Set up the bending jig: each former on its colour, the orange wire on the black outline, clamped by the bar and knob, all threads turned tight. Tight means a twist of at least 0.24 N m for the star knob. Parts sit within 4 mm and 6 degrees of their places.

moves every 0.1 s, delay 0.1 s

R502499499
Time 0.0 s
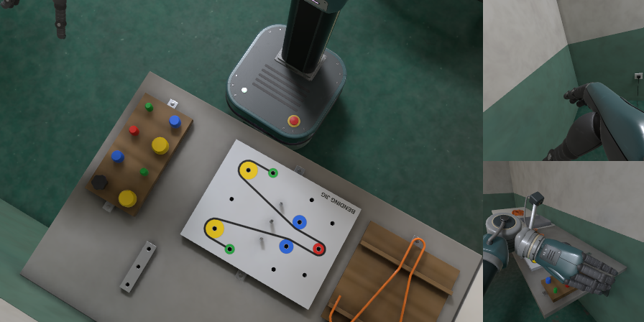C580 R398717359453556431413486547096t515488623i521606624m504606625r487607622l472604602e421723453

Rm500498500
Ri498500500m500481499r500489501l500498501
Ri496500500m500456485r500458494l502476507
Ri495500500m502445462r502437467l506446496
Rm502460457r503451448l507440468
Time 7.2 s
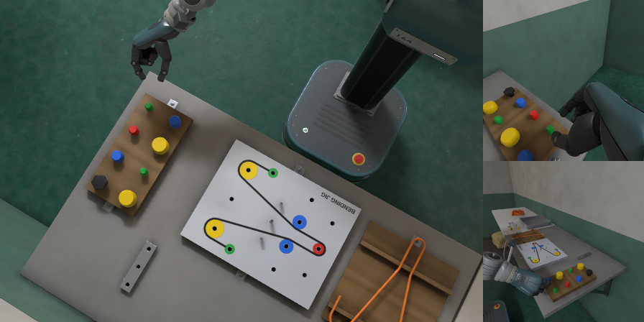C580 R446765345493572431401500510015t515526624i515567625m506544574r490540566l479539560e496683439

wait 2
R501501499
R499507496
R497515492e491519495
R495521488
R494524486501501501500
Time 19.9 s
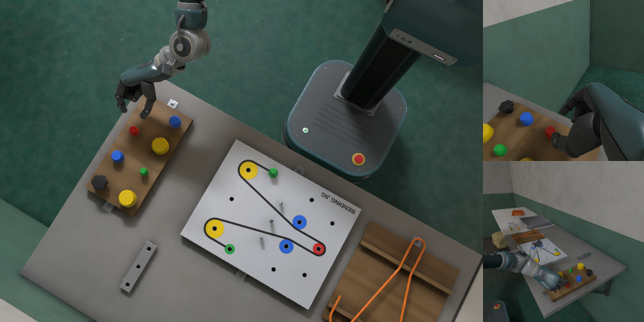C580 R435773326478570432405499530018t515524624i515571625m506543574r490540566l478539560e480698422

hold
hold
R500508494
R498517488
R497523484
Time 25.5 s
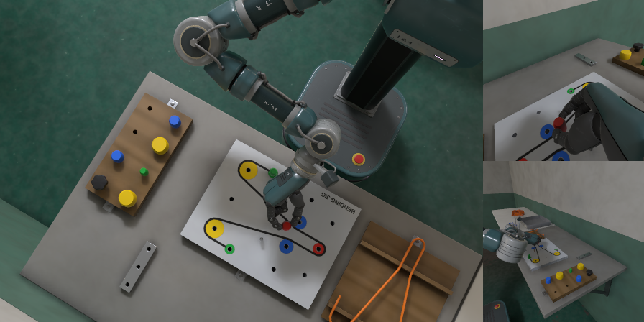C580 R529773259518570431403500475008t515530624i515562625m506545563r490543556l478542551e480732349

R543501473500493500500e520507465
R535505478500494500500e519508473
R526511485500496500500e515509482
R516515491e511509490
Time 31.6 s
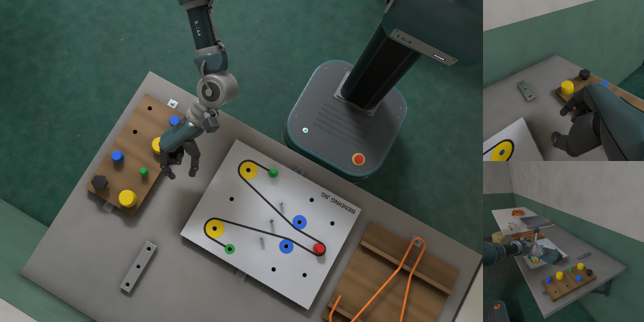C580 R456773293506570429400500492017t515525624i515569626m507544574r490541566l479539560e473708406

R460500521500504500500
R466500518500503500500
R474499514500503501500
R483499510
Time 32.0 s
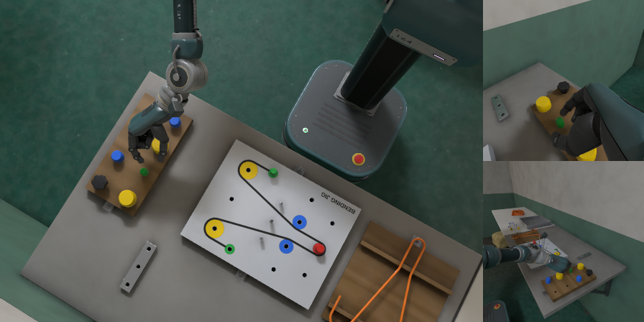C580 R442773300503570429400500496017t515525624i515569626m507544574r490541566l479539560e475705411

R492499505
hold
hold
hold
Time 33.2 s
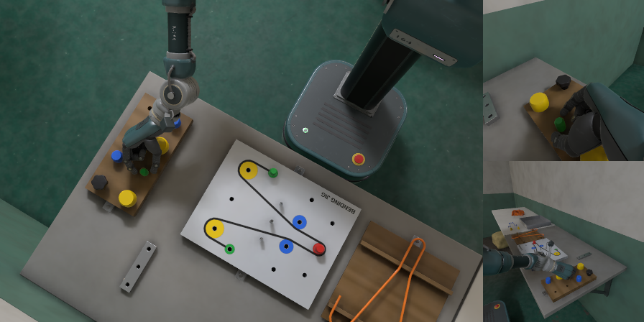C580 R440785293502569428400500497017t515525624i515569626m507544574r490541566l479539560e472712401

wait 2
Rt500504500i499495500
hold
Rt500504500i500494500
Rt500504500i501494500
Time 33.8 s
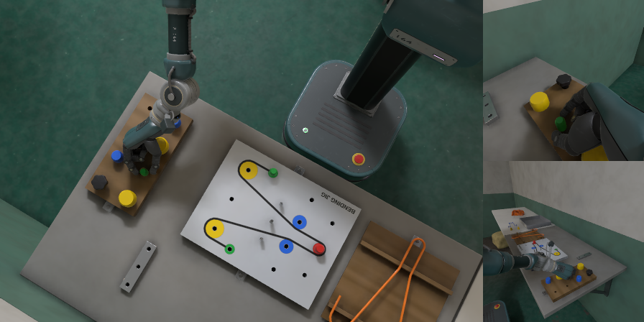C580 R440785293502569428400500497011t515528624i515565626m507544574r490541566l479539560e472712401

Ri501494500
Rt500503500i500498499
Rt500504500i500500499
Rt501502499i501494498m500500499
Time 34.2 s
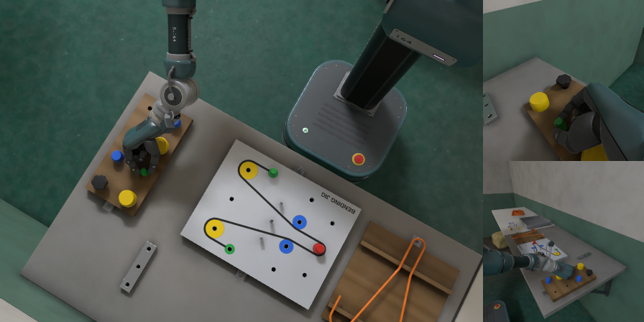C580 R439785293502569428400500497007t515531624i515562626m507544574r490541566l479539560e472712401

Rt501506498i502489498m500499497r500500498l500500498
Rt501507498i502488497m500500497r500500497
Ri501490498m500500497l501500497
Ri501491497m500500497r500500497
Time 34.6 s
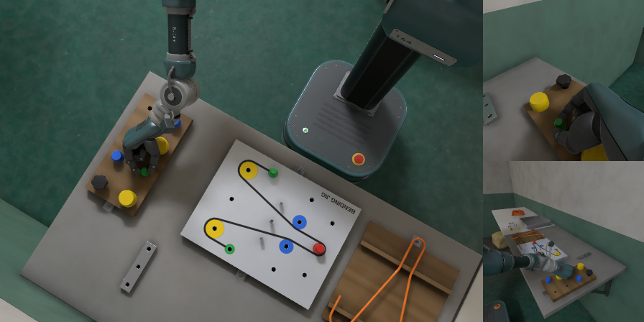C580 R439785293502569428400500498005t515531624i516559626m507544571r490540563l479539557e472712401

Rm500500497r500500497l501500498
Rm500500497r500500497l500500498
hold
Rt501508498m500500497r500500497l500500498
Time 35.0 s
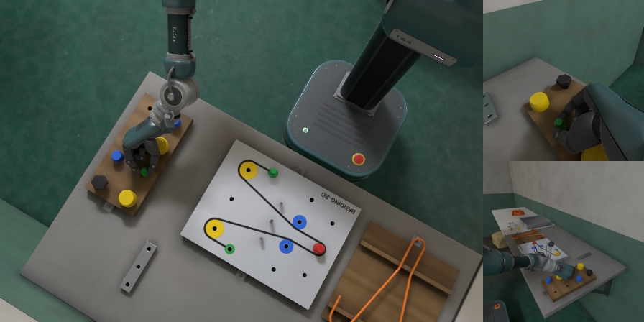C580 R439785293502569428400500497005t515531624i516559625m507544568r490540560l479539555e472712401

R502495500
R502488500m500500497r500501497l500501498
R503478499
R506470496500500501500m500501498l500501498
R514471488500498501500
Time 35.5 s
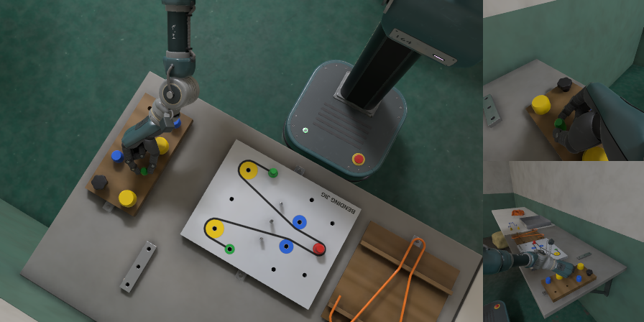C580 R440780293502569428400500497005t515531624i516559625m507544564r490541557l479540552e472710403

R526479476499493501500i501492498m500501499r499501499l500501499
R536489467500489500500
R540494463500488500500
R541496463500488500500
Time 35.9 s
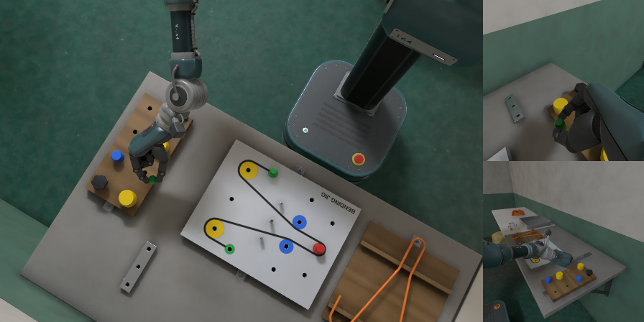C580 R451772283509570429401500487006t515531624i516560626m507545563r490542556l478541551e471711397

R541497463499489500500e496508473
R541498464499489500500e497508471
R541500463500488500500e498509468
R541503464500488500500e499510469
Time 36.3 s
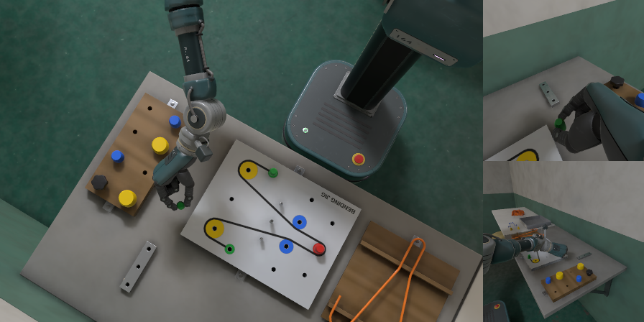C580 R468771268520569431404499472006t515531624i516560626m507545563r490542556l478541551e470715386

R540503464500488500500e500509467
R538503466500489500500e501507468
R535503469500490500500
R528506475500492500500
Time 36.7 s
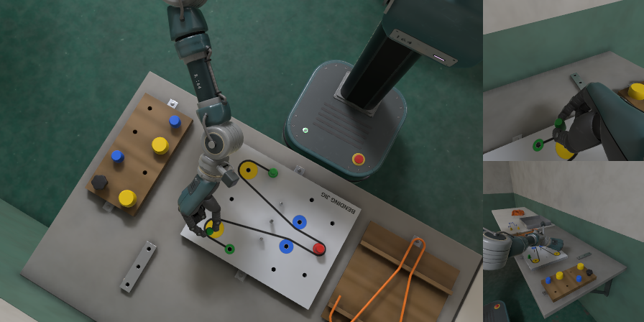C580 R484773254531570435410499456006t515531624i516560626m507545563r490542556l478541551e470718372

R521512483500495500500
R513516491
R506515497
R502510500
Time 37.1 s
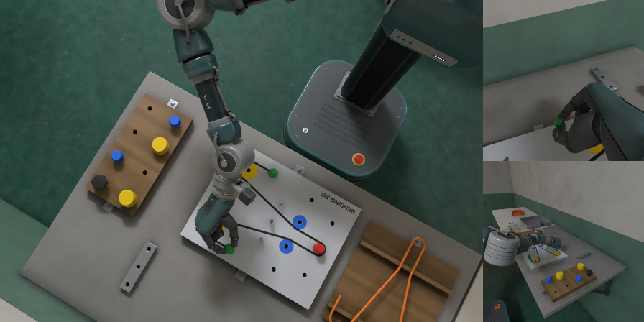C580 R491778248535570437413500451006t515531624i516560626m507545563r490542556l478541551e472723367

R501505501
hold
hold
hold
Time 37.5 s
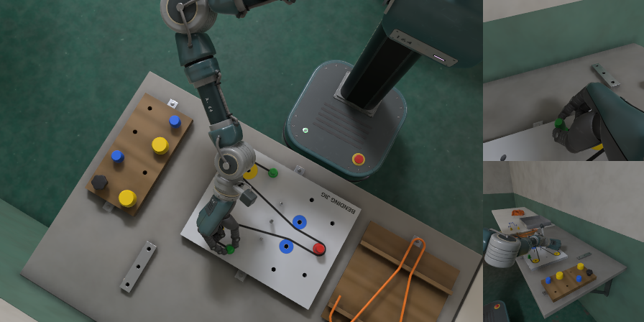C580 R491780248535569437413500451006t515531624i516560626m507545563r490542556l478541551e472724367

R501500500500500499500
R500500499501500497500
R500502499502500496500
R500503499
R501505500
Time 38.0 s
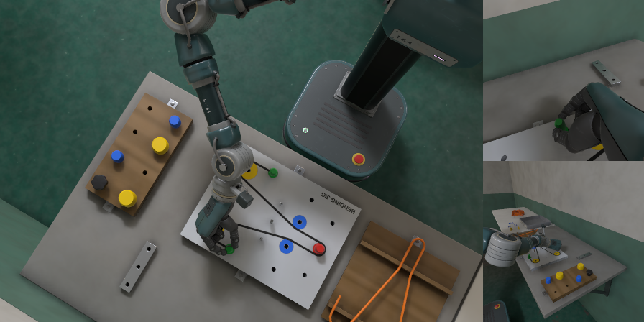C580 R491781247538569438413504451006t515531624i516560626m507545563r490542556l478541551e472723366

R501505501
R502505501
R502505501
R501506500
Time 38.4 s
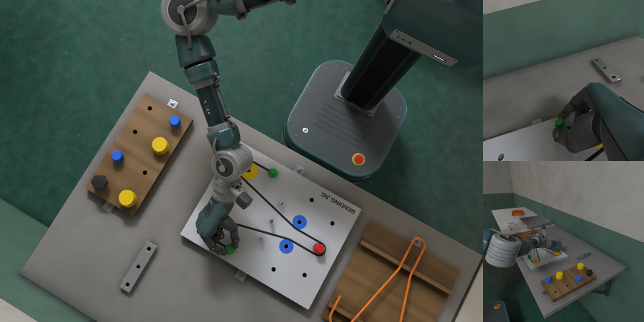C580 R491784247538569438413504451006t515531624i516560626m507545563r490542556l478541551e473725366

R501506500
R501505500
hold
hold
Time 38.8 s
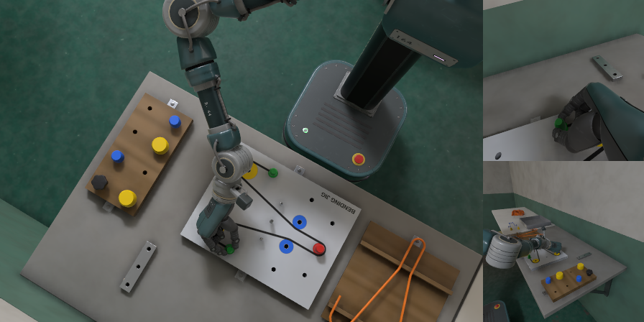C580 R491786247538569438413504451007t516530624i516560626m507545563r490542556l478542551e473726366

Rt501507498i501493498r500501499
Rt500503499i500497499r500501500
Rt500499500i500501500r500499500
R501500501i500501500r500499500
Rt500498500i500502500
Rt500498500i500502500
Rt500496500i500505500m500500501r500500501
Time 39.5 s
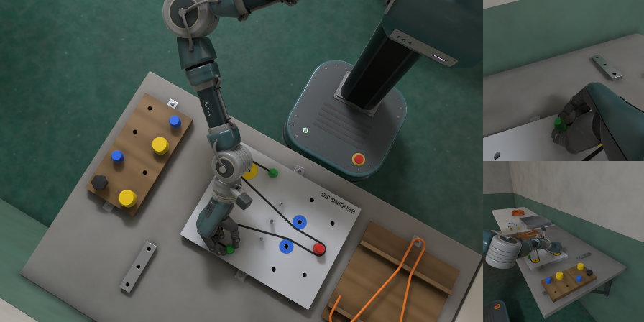C580 R491786247538569438413504451010t516528624i516562626m507545563r490541556l478542551e473726366

Rt499491500i499511500m500501503r500499504l500499501
Ri499510500m500499506r500499503l501498505
Rt500496500m500496506r500499506l500499504
Rt500499500m499498507
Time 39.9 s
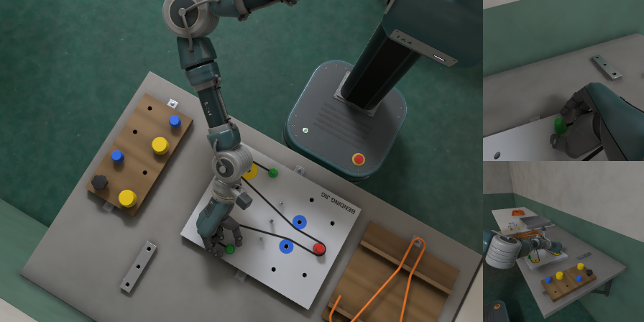C580 R491786247538569438413504451022t515520624i515573626m507544569r490540560l478540555e473726366

Rr500499503l500500502
Rm500500502r500500502
Rm500501502r500500502
Rl500500502
R500493503500500501500r500500502e497492503
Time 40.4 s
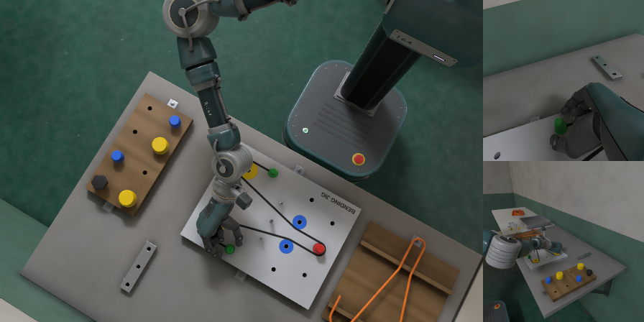C580 R491786247538569438413504451023t515520624i515574626m506543574r490540565l478540557e473726366

R498484506499500502500
R492475514498501503500l501500501
R485473522498503503500
R474477531499508502500
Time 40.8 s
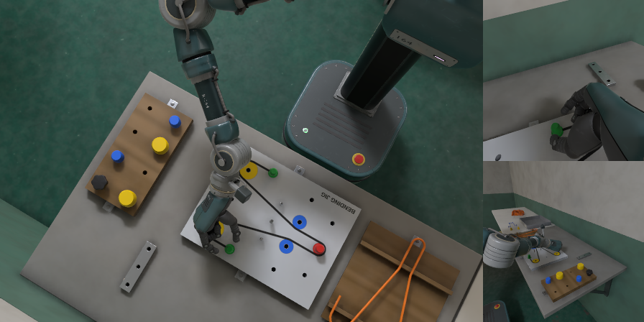C580 R487778252534569436412500453023t515520624i515574626m506544574r490540566l479540559e471721372

R466486537500513501500l500499501e496487534
R462493540500517500500e498488534
R461496541500518500500e500490533
R461496541500518500500e502492532
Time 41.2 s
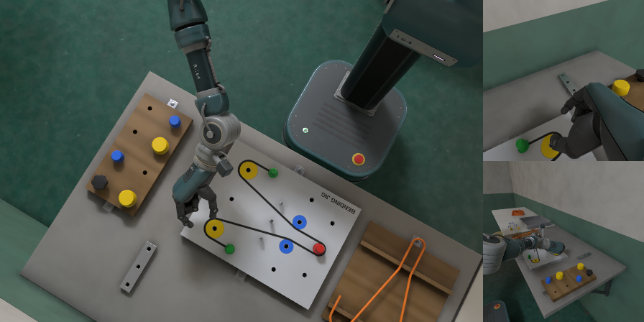C580 R471774268520569430404500472023t515520624i515574626m506544574r490540566l478539560e470716386

R461496541500518500500e502489530
R461497541499518500500
R461498540499518501500
R461499540500517501500
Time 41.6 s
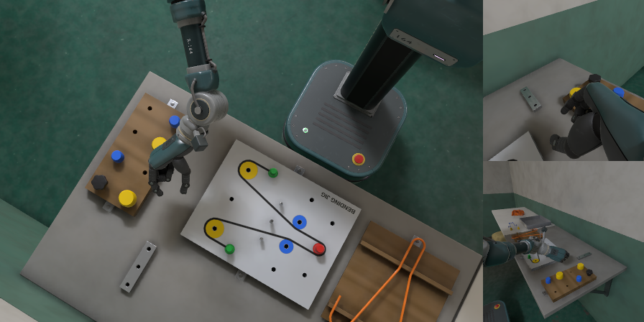C580 R454773284502568427400500497023t515520624i515574626m506544574r490540566l478539560e471712397

R460499540500517500500
R461500539500517500500
R464500538500516500500
R468500533500515500500
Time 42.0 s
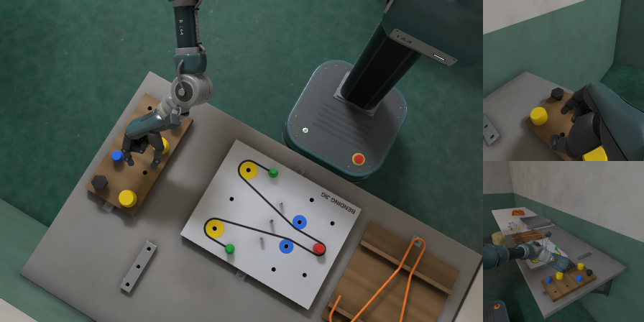C580 R437773299485568428402500520023t515520624i515574626m506544574r490540566l478539560e473709405

R472500529500513500500
R479500522500510501500
R484499517500507501500
R492499510500504500500
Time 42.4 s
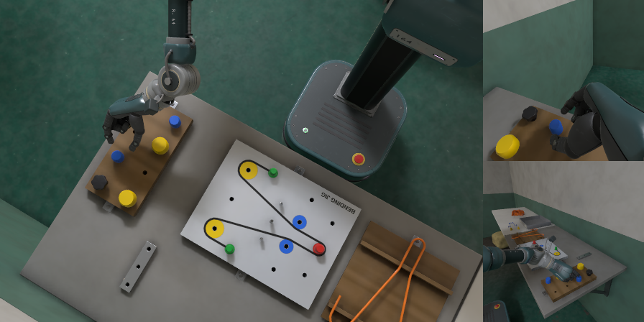C580 R427774309475568431406500535023t515520624i515574626m506544574r490540566l478539560e474707408

R497499504
hold
hold
hold
R501508495
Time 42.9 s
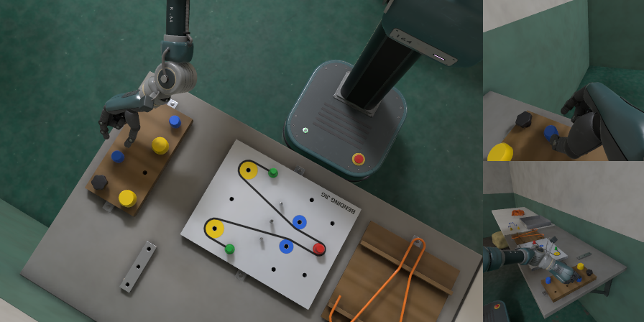C580 R426774310474568432407500536023t515520624i515574626m506544574r490540566l478539560e474707408

R499517489
R498524485501501500500e494513477
R497522486
R498516489
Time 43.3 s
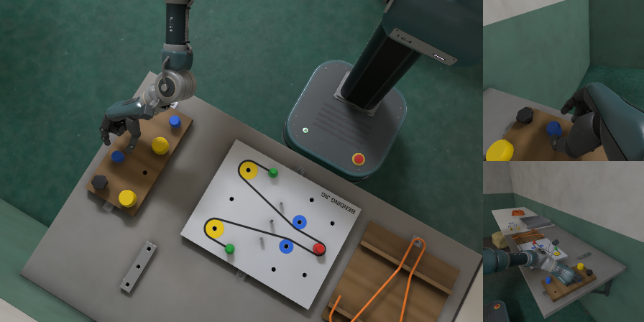C580 R425781306473569432407500537023t515520624i515574626m506544574r490540566l478539560e472712401

R499512493
R499506497
hold
hold
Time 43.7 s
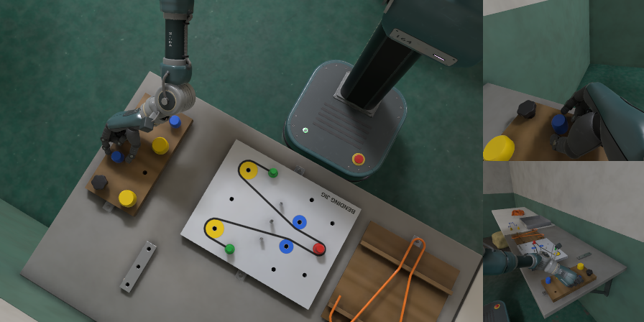C580 R424785303473569432407500537023t515520624i515574626m506544574r490540566l478539560e472714398

hold
Rt500505500i500493499
hold
Rt500505500i500494500
Rt500504500i500498500
